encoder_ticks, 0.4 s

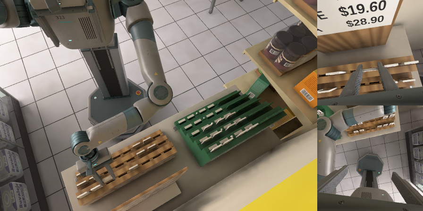R joints 134 10 -80 101 -44 96 -82, 359 52 643, 0 0 -100, 0 -100 0, 128. L joints 74 12 -80 82 47 -92 87, 748 39 202, 41 15 -90, 35 -94 0, 43. Torso joints 829. Base. Camera 867 236 1150, -42 7 -90, 14 99 1
3568,2158,1141,3197,1545,3144,1115,128,2885,2188,1132,2976,2586,1002,3034,43,829,0,0,2048

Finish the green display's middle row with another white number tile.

3567,2158,1141,3197,1544,3143,1115,128,2890,2303,1158,3159,2616,934,3069,33,829,0,0,2048
